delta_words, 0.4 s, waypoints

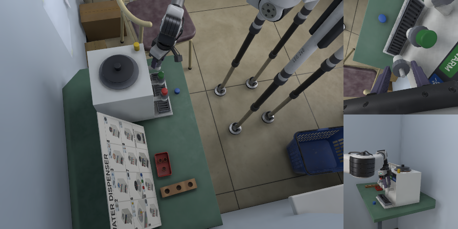R -13 949 594, -20 98 -4, -60 -15 -79, 47. Base. Camera 1121, 5 94 35, 100 -5 0

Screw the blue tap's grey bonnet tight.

R right 0 tipaway 11 ccw 51 tipleft 2 B501500500
